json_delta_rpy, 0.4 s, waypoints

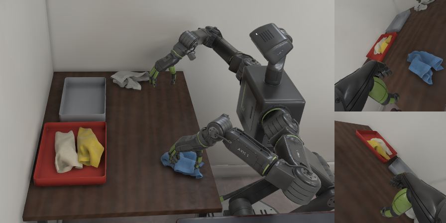R 415 -243 965, 1 -1 -100, 98 22 1, 69, tips 15 5 124, 21 89 125, 4 89 126, -13 90 121, -27 91 108. L 383 264 949, -1 -1 -100, -83 56 0, 59, tips 14 -10 124, 21 -84 126, 4 -84 126, -13 -85 122, -28 -87 109. Base. Camera 633 1393 1935, -12 -82 -56, -99 11 6

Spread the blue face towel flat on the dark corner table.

{"right": {"position": {"x": -0.2, "y": 0.2, "z": 0.1}, "index": {"index_x": 0.0, "index_y": 0.2, "index_z": 0.0}, "middle": {"middle_x": 0.1, "middle_y": -0.5, "middle_z": 0.0}, "ring": {"ring_x": 0.0, "ring_y": 0.2, "ring_z": 0.0}, "little": {"little_x": -0.2, "little_y": 0.3, "little_z": -0.1}}, "left": {"position": {"x": -19.9, "y": -18.8, "z": -15.6}, "rotation": {"roll": -0.6, "pitch": -1.0, "yaw": -20.1}, "grip": 0.62, "thumb": {"thumb_x": 1.0, "thumb_y": -0.9, "thumb_z": 0.0}, "index": {"index_x": 0.0, "index_y": 1.0, "index_z": 0.0}, "middle": {"middle_x": 0.0, "middle_y": 1.0, "middle_z": 0.0}, "ring": {"ring_x": 0.0, "ring_y": 1.0, "ring_z": 0.0}, "little": {"little_x": 0.0, "little_y": 1.0, "little_z": 0.0}}, "base": {"forward": -0.1, "left": 0.0, "turn_left": 0.0}}
